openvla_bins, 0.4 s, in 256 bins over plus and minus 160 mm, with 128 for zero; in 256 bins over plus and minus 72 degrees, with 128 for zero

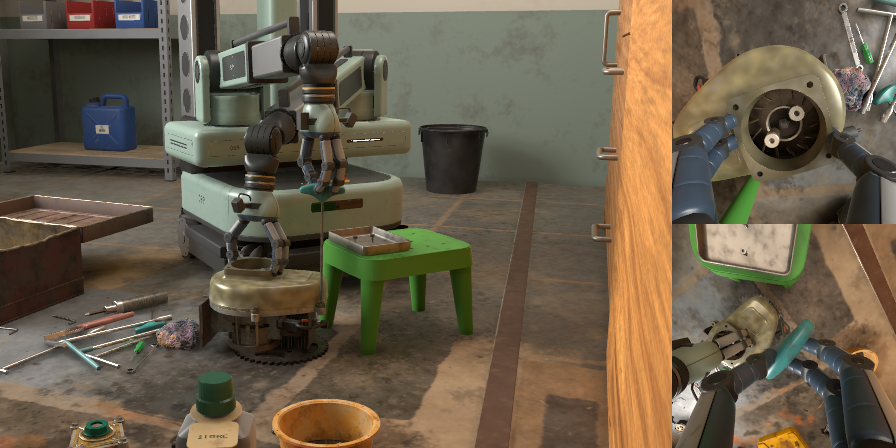R -30 -72 1509, 1 99 17, 63 12 -77, 16, tips 0 -16 146, 12 26 148, -12 9 146. L -162 81 1619, -8 100 3, -86 -8 50, 88, tips 0 52 145, 12 -54 147, -12 -52 145. Camera 585, 0 -98 -21

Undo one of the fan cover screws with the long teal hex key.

127 128 128 128 121 126 3 128 128 128 128 128 128 128 129 129 128 128 128 128 129 128 147 128 128 128 128 128 128 128 128 128
